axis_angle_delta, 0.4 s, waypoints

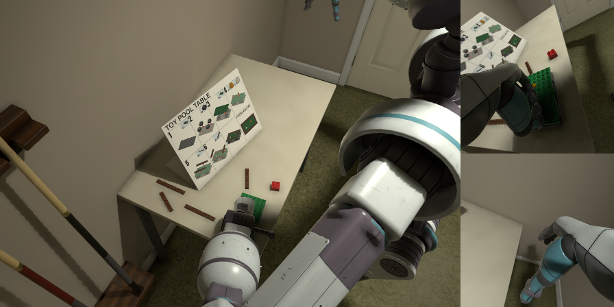R 604 -573 1112, 0 0 -100, 100 0 0, 119, tips 21 -14 152, 30 130 154, 6 130 155. L 343 264 782, 2 0 -100, -57 82 -1, 1, tips 25 -42 133, 27 -71 136, 9 -56 79. Camera 47 690 1866, 39 -46 -80, -77 -64 0

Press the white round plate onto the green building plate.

right position: 0.0 0.0 0.0; thumb: 0.0 0.0 0.0; index: 0.0 0.0 0.0
left position: -0.1 0.0 -0.1; gripper: 0.0; thumb: 0.1 -0.5 -0.2; index: 0.1 0.5 -0.2; middle: 0.0 0.0 0.0
